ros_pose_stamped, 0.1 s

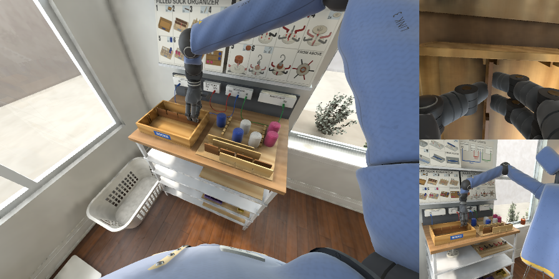R 751 79 67, -5 5 -100, -92 38 7, 0, tips 0 -11 176, 15 10 177, -15 10 178. Camera 137 -3 548, 68 0 -73, 0 -100 0
pose: {position: {x: 0.7510, y: 0.0794, z: 0.0667}, orientation: {x: 0.555, y: -0.831, z: -0.036, w: 0.007}}
gripper: {position: 0.0000}
thumb: {thumb_x: 0.0000, thumb_y: -0.0114, thumb_z: 0.1761}
index: {index_x: 0.0152, index_y: 0.0100, index_z: 0.1774}
middle: {middle_x: -0.0152, middle_y: 0.0102, middle_z: 0.1776}

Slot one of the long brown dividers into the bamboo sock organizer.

pose: {position: {x: 0.7508, y: 0.0791, z: 0.0655}, orientation: {x: 0.555, y: -0.831, z: -0.037, w: 0.006}}
thumb: {thumb_x: 0.0000, thumb_y: -0.0095, thumb_z: 0.1751}
index: {index_x: 0.0152, index_y: 0.0086, index_z: 0.1769}
middle: {middle_x: -0.0152, middle_y: 0.0087, middle_z: 0.1771}
